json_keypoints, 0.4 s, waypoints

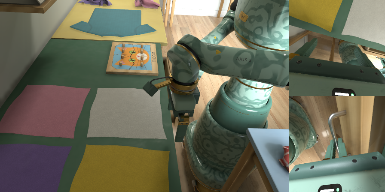R 312 -45 682, 29 -2 -96, 96 -5 29, 10. L 438 351 863, -1 0 -100, 0 -100 0, 110. Base. Camera 577 760 1307, -9 -76 -65, -100 7 5
{"right": {"points": [277.9, -42.4, 796.4, 298.1, -43.9, 677.2, 326.7, -45.6, 685.8]}, "left": {"points": [438.6, 350.7, 983.3, 437.7, 286.2, 863.0, 437.9, 416.2, 863.6]}, "base": [0.0, 0.0, 0.000]}

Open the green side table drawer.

{"right": {"points": [268.9, -43.1, 796.0, 286.9, -44.6, 676.6, 313.3, -46.2, 683.8]}, "left": {"points": [438.5, 350.3, 983.6, 437.6, 285.9, 863.2, 437.9, 415.9, 863.9]}, "base": [-0.2, 0.0, 0.000]}
